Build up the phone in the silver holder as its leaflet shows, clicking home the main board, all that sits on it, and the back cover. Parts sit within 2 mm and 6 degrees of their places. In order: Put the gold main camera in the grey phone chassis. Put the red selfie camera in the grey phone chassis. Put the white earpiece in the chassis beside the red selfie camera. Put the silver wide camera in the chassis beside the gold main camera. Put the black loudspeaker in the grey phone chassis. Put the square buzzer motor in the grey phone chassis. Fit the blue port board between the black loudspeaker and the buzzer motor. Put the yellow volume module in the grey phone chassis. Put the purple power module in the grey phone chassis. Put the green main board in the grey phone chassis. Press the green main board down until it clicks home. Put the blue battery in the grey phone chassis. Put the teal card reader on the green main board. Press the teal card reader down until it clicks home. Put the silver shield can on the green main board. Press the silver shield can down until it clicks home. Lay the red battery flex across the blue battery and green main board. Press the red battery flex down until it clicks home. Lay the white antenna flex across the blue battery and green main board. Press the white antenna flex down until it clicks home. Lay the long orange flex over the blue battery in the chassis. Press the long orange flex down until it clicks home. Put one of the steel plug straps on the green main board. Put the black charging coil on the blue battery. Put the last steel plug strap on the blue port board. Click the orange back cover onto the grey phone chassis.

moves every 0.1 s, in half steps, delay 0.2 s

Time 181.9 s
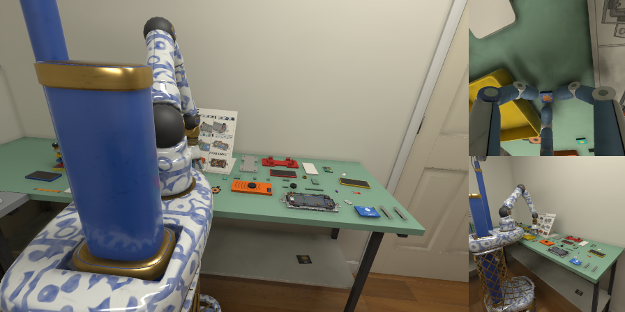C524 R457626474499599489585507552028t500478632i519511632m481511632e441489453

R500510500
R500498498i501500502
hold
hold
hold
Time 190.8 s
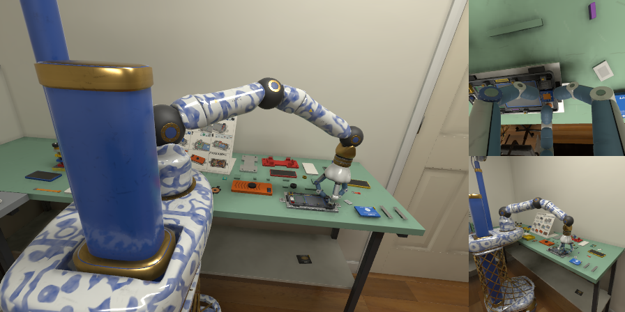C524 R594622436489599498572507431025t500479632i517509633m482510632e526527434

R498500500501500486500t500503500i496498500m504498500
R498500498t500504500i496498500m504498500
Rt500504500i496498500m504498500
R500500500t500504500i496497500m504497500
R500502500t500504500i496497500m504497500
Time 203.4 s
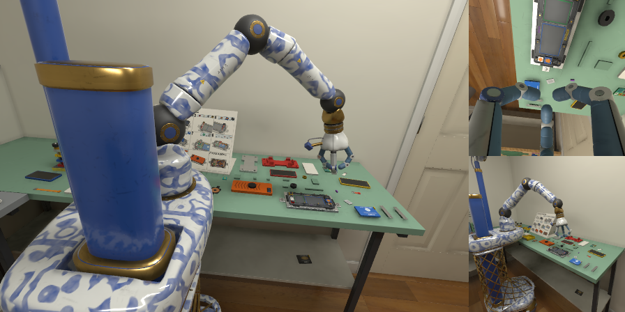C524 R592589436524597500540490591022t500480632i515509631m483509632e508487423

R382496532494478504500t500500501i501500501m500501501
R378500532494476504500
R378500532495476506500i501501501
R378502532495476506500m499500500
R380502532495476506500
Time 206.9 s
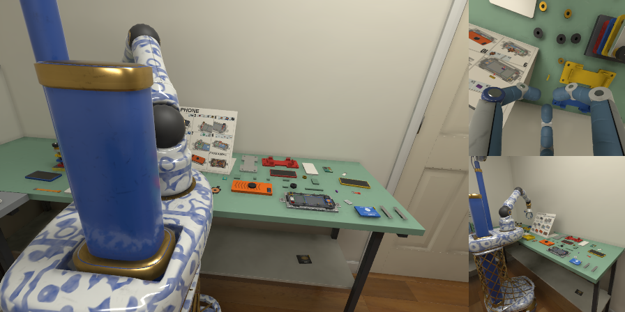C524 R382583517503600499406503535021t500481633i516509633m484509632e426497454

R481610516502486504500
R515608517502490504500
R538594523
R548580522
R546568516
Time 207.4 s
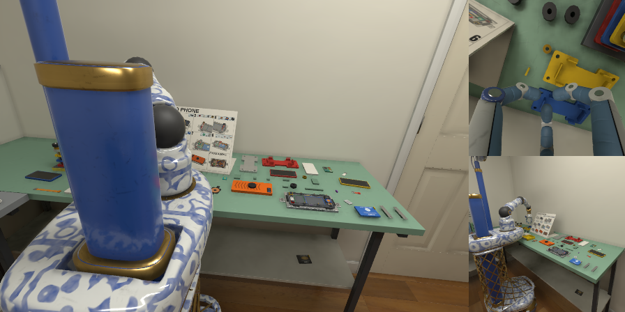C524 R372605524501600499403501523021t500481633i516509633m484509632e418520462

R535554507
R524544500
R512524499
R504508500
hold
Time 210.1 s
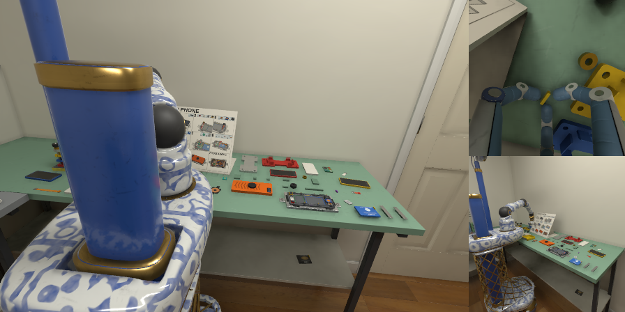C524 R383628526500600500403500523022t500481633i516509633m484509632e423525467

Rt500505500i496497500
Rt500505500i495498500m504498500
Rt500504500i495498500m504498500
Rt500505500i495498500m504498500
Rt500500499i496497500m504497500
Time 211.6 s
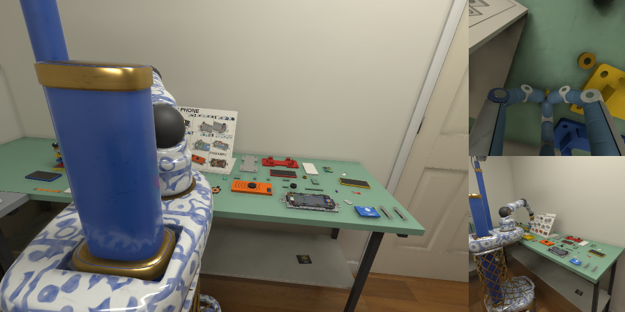C524 R383627526500600500403500523004t500488633i507505633m493505633e423525466

R457450469500502500500
R469458444500514500500
R494470424498528502500
R522482424498550502500
R539490435498566500500
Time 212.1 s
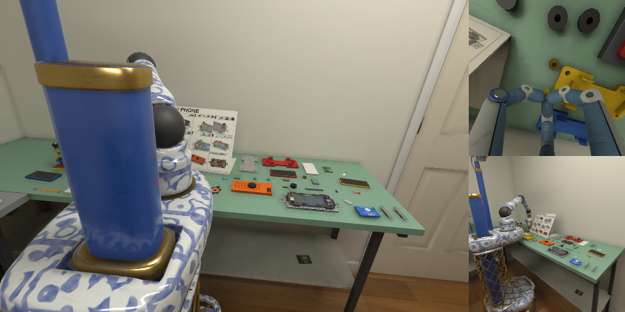C524 R376615517500600501405500530004t500488633i507505633m493505633e420515462

R543494444498574500500
R542496448498578500500
R540496450498578500500
R540496450498576500500
R546494450500576500500
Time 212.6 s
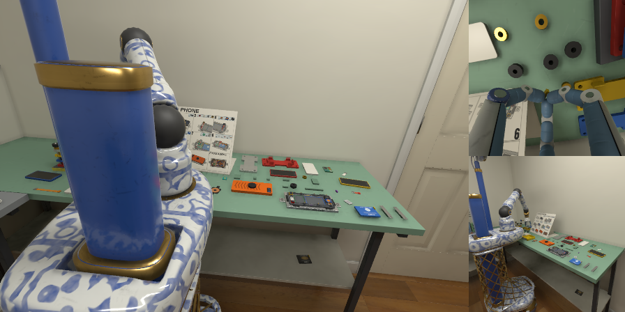C524 R386613501500600500440499580004t500488633i507505633m493505633e422497452

R550492452500574500500
R553488457498564500500
R549488466498548500500
R532492479498528498500
hold
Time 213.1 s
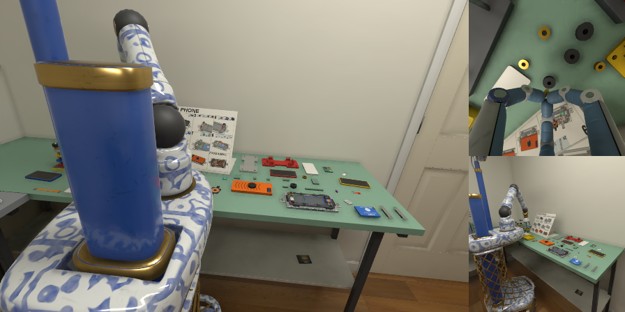C524 R398611489499600500501500600004t500488633i507505632m493505633e423487443

hold
hold
hold
B500497500
B499493500
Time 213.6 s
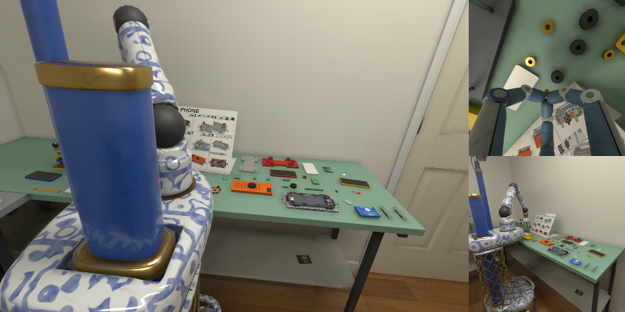C524 R401610487500600500509500600004t500488633i507505632m493505633e424485441

B499488500
R502498500 B499482500
B498477500
B497472500
B497467501
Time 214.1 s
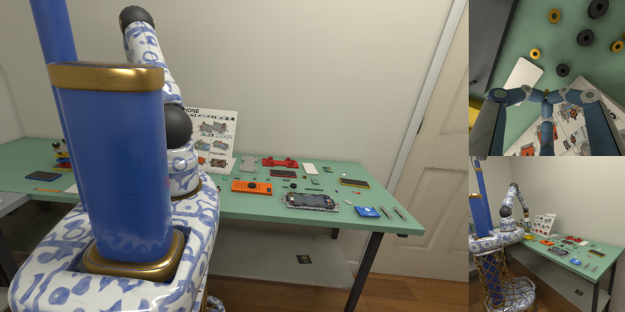C524 R407610486500600499508501600004t500488633i507505632m493505633e429485440

B497463501
B497458501
B497454500
B496451500
B495448501
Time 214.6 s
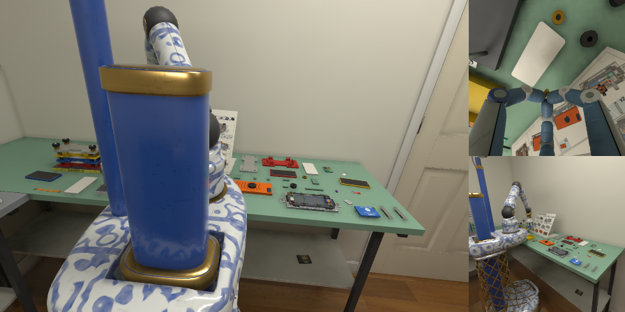C524 R426610483500600500508500600004t500488633i507505632m493505633e446485437

B495444501
B496441501
B495439501
B495438500
B495436500
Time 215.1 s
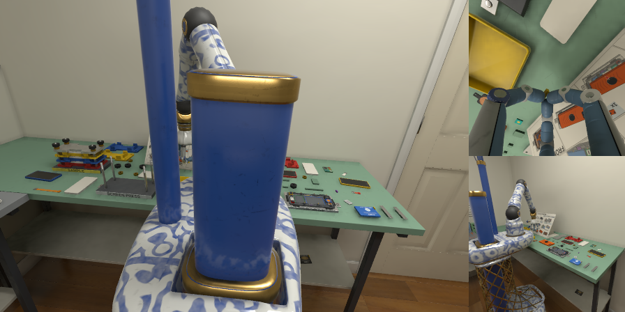C524 R455610478500600500508500600004t500488633i507505632m493505633e475485432

B495435501
B495434501
B494434501
B494435501
B495435501
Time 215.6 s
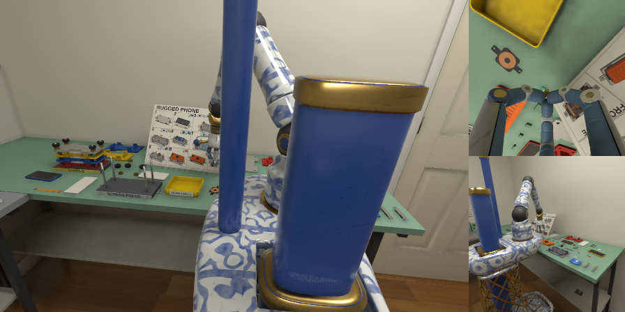C524 R488610472500600500508500600004t500488633i507505632m493505633e508485427

B495437500
B495438500
B495440501
B495443501
B496445501
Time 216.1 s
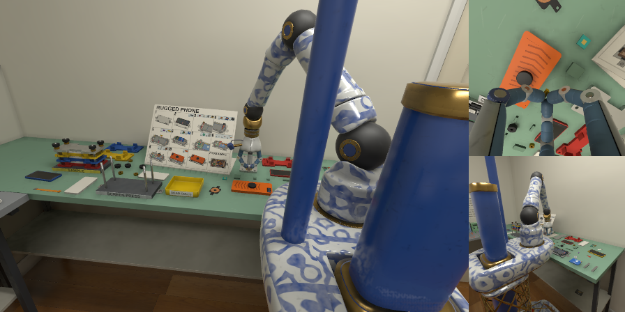C524 R522610467500600500507500600004t500488633i507505632m493505633e542485421

B496448500
B496452500
B496456501
B497460501
B497464500
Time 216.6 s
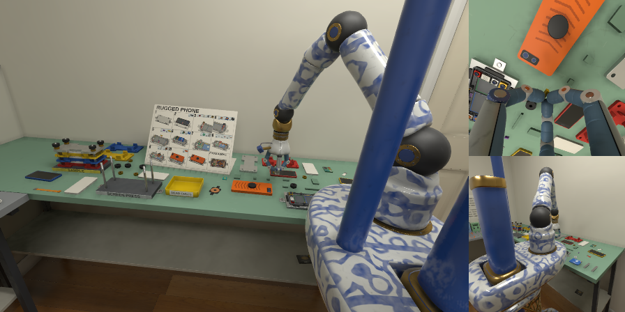C524 R549610463500600500507500600004t500488633i507505632m493505633e570485417

B497469500
B498475500
B499479500
B499484500
B499489501
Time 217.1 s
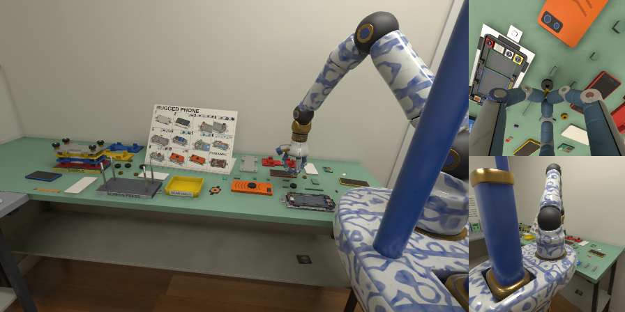C524 R565610460500600500507500600004t500488633i507505632m493505633e588485414

hold
hold
hold
hold
R516504473
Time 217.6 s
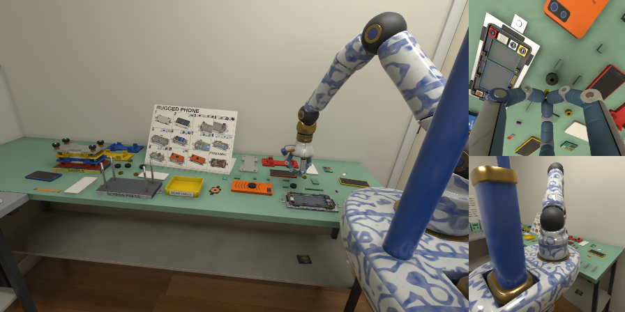C524 R569610459500600500507500600004t500488633i507505632m493505633e592485413

R530510446
R536516435500502500500
R532524444
R522532464
R511534481
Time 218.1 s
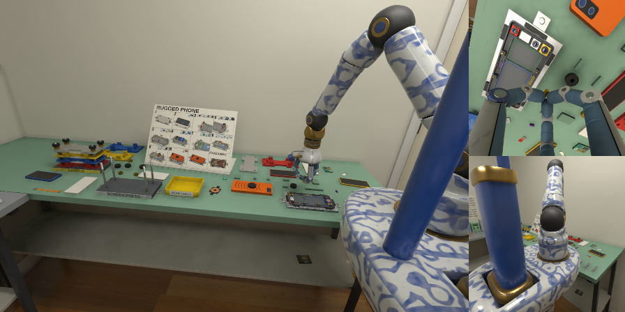C524 R575613449500600500508500600004t500488633i507505632m493505633e594482411

R504524494
hold
R500500500
hold
R500502498
R500512494
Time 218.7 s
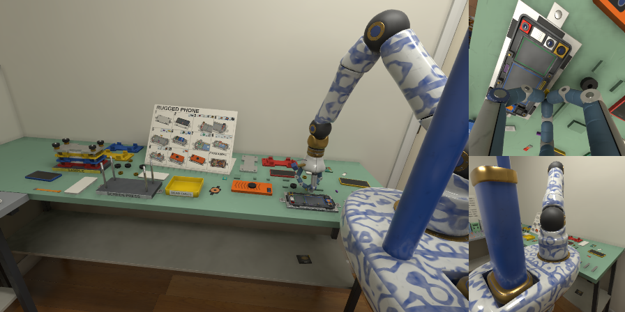C524 R577619446500600500508500600004t500488633i507505632m493505633e593484413

R499522492
R500518494
hold
R500500498
hold
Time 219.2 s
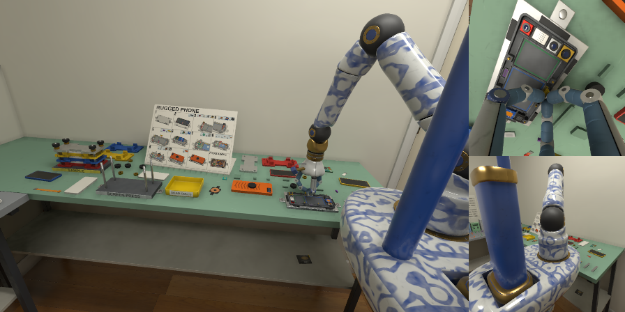C524 R577622444500600500508500600004t500488633i507505632m493505633e592486414

R500500500
R500502500
R500504500
R500504500
R500504500
hold
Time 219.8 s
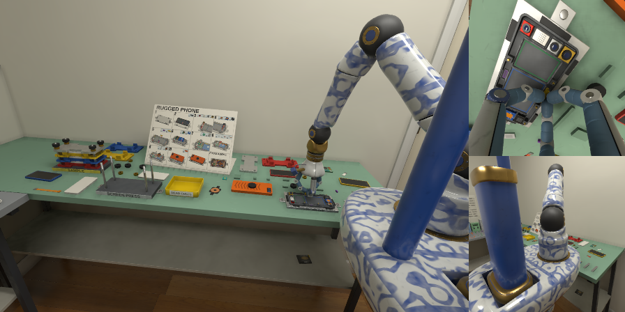C524 R576623444500600500508500600004t500488633i507505632m493505633e592486414

R500504500
R500504500
R500504500
hold
R500500500
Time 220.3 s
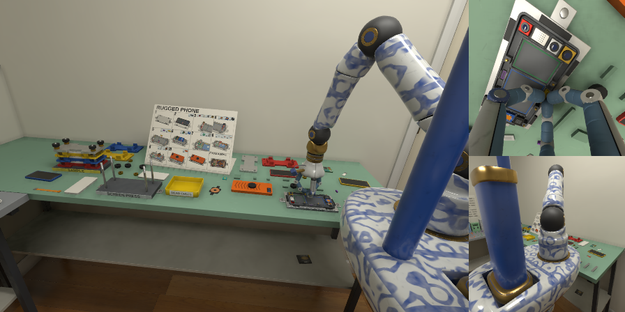C524 R576624444500600499508500600004t500488632i507505632m493505633e591487415

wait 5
Ri499499499m501499499
Rt500501500
Rt500499500i501500500m499500500
Rt500498500i501501500m499501500
Rt500497500i502501500m498501500
Rt500497500i503502500m497502500
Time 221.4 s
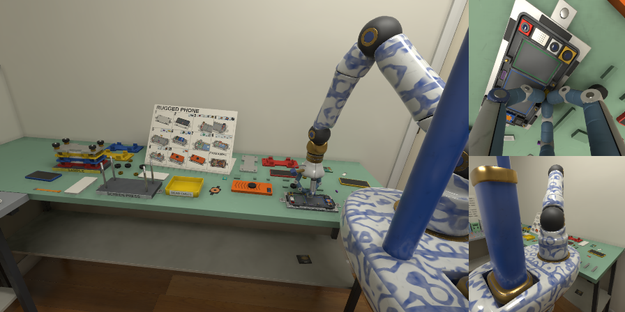C524 R576624444500600500508500600004t500488633i507505632m493505632e591487415

Rt500499500
hold
Rt500501500
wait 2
R502476500500498500500t500498500i504502500m496502500
R508454501500494498500
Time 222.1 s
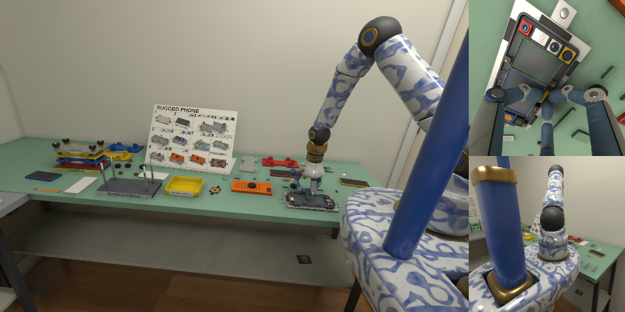C524 R576624444500600500508500600010t500485633i510507632m490507632e591487415

R531444510500482498500
R560450520500466500500
R586468528500454500500
R601488533498446500500m499500500
R603500533498444498500
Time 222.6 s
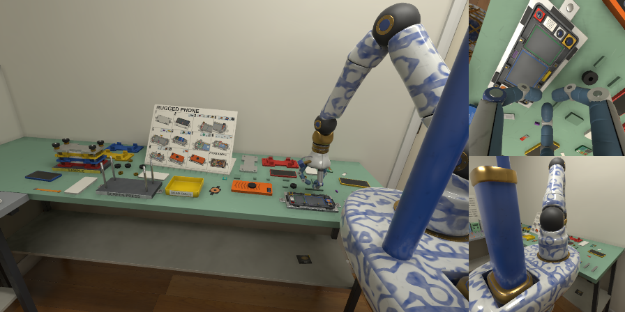C524 R583614447500600500494500600017t500483633i514509632m486509632e599480411

R598506531500448498500
R580520524500460500500
R557534518500470500500
R531540512500482500500
R510538505502490498500
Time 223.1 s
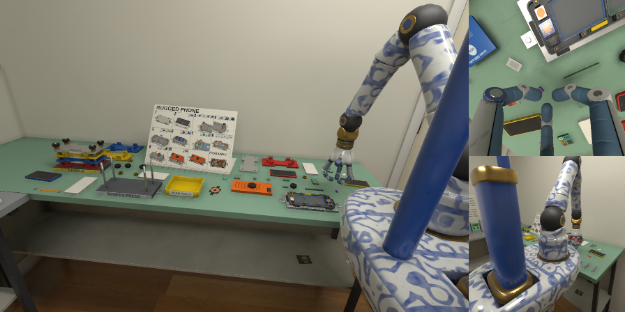C524 R608614455500600500451500587018t500483633i514509632m485509632e619480417

R502524500
hold
hold
hold
hold
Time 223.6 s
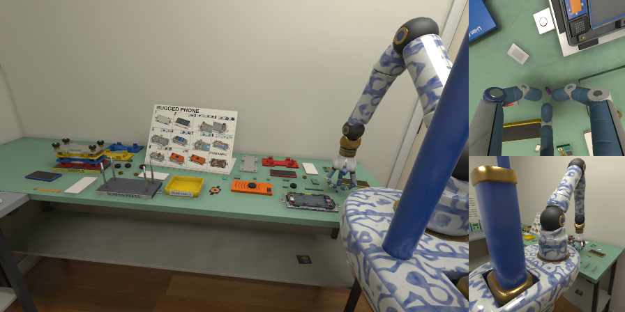C524 R612622456501600500442500582018t500483633i514509632m485509632e620485423

R500504502
R500508504498502502500
R500510504
R502510502
R502510502
R500510502
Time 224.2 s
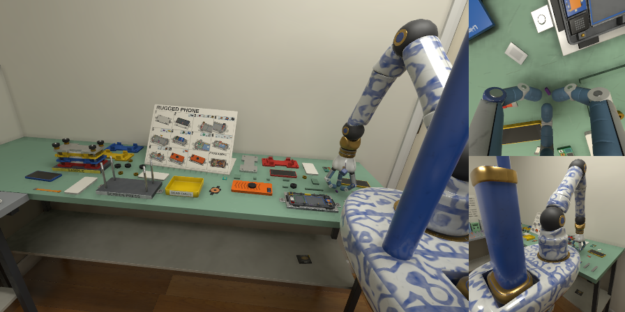C524 R612623457500600500443500582018t500483633i514509632m485509632e621486424

R500510500
R500510500
R500510500
R500510500
R500510498
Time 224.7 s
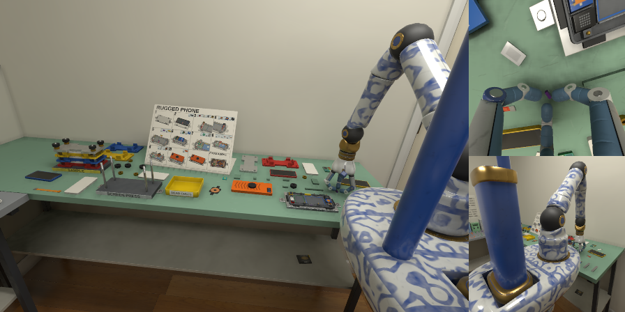C524 R613626457500600500443500582018t500483633i514509632m485509632e621488426

R500510498
R500510500
R500500500
Ri501500501m500500501
hold
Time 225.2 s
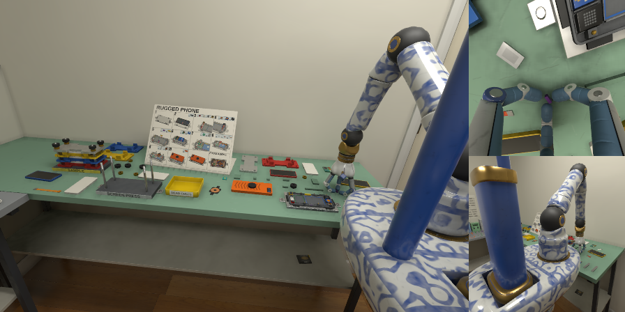C524 R613628457500600500443500582018t500483632i514509632m485508632e620490428

hold
R500500500
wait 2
R500498500
R500494500t500501500i499499500m501499500
Rt500505500i496497500m504497500
hold
Rt500504500i496498500m505498500
